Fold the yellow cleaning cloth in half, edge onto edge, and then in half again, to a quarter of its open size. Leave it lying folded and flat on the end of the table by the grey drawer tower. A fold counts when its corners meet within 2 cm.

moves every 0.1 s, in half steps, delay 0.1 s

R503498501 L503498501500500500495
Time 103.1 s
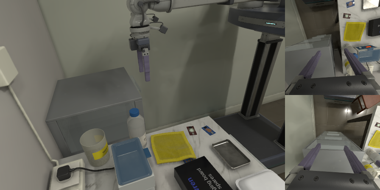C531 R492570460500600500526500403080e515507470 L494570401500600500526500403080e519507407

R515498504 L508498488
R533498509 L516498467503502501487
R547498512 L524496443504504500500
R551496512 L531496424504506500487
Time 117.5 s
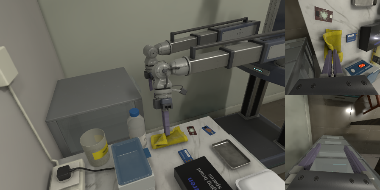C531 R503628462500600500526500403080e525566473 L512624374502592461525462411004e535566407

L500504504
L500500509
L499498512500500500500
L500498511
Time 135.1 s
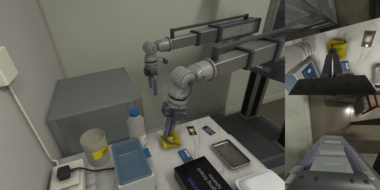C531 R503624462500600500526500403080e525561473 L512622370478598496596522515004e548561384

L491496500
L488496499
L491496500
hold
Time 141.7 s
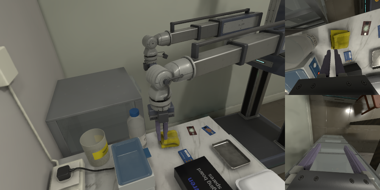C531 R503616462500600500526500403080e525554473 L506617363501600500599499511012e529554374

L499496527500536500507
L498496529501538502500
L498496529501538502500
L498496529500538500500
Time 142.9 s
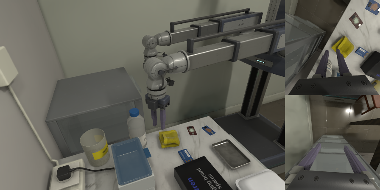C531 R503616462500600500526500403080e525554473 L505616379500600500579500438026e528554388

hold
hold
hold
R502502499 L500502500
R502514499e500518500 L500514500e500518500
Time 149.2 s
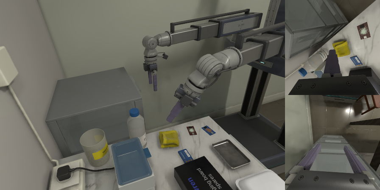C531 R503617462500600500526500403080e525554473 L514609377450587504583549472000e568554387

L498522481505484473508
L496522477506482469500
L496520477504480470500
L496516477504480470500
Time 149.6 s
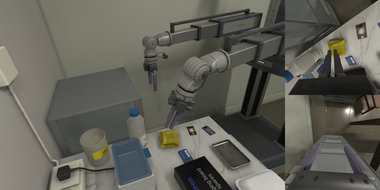C531 R503617462500600500526500403080e525554473 L513614373468595503593532484006e557554384

L498514477502480471505
L497510479500482471500
L497506484500482476500
L497502484499484478500
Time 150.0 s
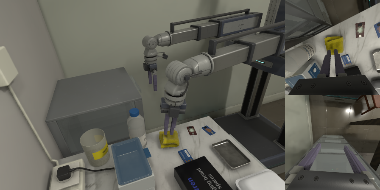C531 R503617462500600500526500403080e525554473 L512617368489599501599511498011e544554380

L498500486500488480500
L499498492499492487500
L501498497
R501498502
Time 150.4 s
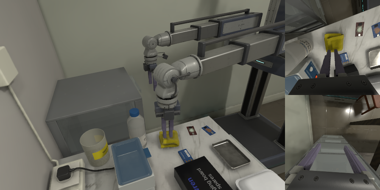C531 R503617462500600500526500403080e525554473 L512617365500600500600500507011e534554377

hold
hold
R500506500e500508500 L500506500e499508498
R500522500e500524500 L500522500e499524498
R501536502e500538500 L500536500e499538498
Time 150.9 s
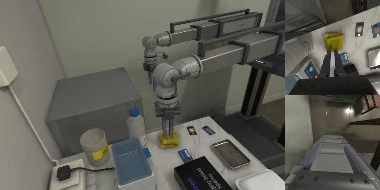C531 R503618462500600500526500403080e525555473 L512618365500600500600500507011e534555377

R503542501e500544500 L500542500e499544498
R503538501e500540500 L503536501e501540497
R500524500e500526500 L503524501e501526497
hold
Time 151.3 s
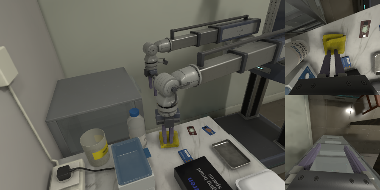C531 R503626463500600500526500403080e526563473 L512626365500600500600500506011e534563377

hold
hold
hold
R499498498 L501500502
R499486498e500486500 L501488502e500486500
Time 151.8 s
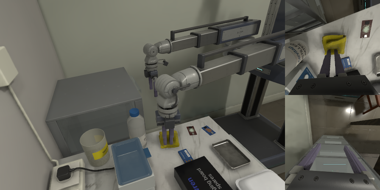C531 R503627463500600500526500403080e525564473 L512627365499600499600501506011e534564377

R499468498e500468500 L501470502e502468499
R500450500e500456500 L503450501502500499500e499456498
R501440502e500452500 L503440501e499452498
R501442502e500454500 L501440502e499454498
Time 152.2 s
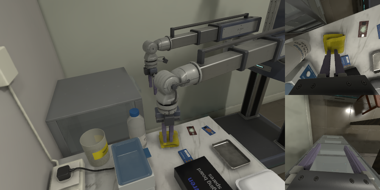C531 R503621462500600500526500403080e525559473 L512622365500600500600500506011e535559377

R500446500e500454500 L501446502e500454500
R500458500e500462500 L501458502e500462500
hold
hold
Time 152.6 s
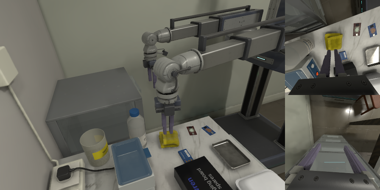C531 R503612462500600500526500403080e525549473 L512612365500600500600500507011e535549377

L500500500
hold
hold
L516496501499500507540
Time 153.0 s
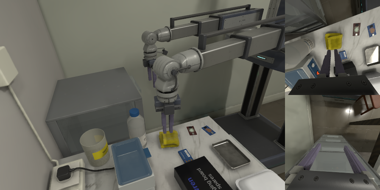C531 R502611462500600500526500403080e525549473 L512611365500600500600500507011e534549377

L533496505497500517540
L548492509496500524540
L554490508495500528540
L553486506495500528540
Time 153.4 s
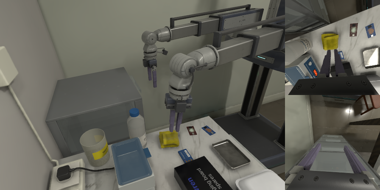C531 R503611462500600500526500403080e525549473 L519611366487599498599513506014e546549379

L549486506495500527540
L541484508495500522540
L536486506497500517540
L521490503498500510535
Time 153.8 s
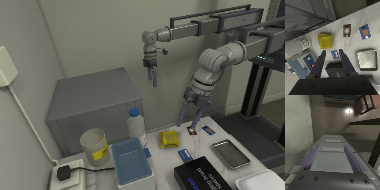C531 R503611462500600500526500403080e525549473 L529608368469595494595531506050e568549384

hold
hold
L500498500
hold
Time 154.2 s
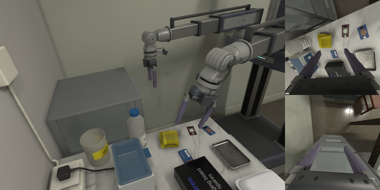C531 R503611462500600500526500403080e525549473 L531608368466594494594534505080e573549385

hold
hold
hold
hold
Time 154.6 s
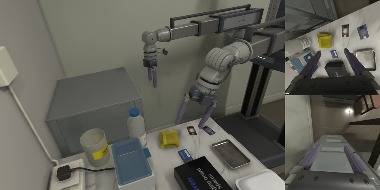C531 R503611462500600500526500403080e525549473 L531608368466594494594534505080e573549385

hold
hold
hold
hold
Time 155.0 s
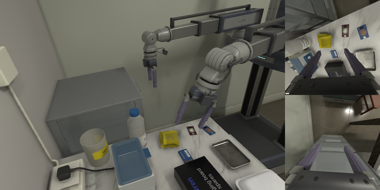C531 R503611462500600500526500403080e525549473 L531608368466594494594534505080e573549385

done
